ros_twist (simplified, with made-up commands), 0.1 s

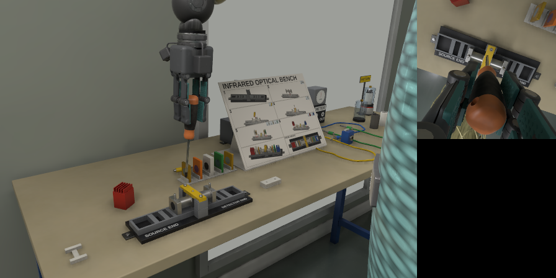R 578 -332 252, 4 2 -100, -42 -91 -4, 30. Camera 213 299 433, 43 -85 -32, -89 -45 0

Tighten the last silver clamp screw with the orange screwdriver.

twist: {linear: {x: -0.024, y: 0.010, z: 0.002}, angular: {x: -0.10, y: -0.05, z: 1.65}}
gripper: {position: 0.021}
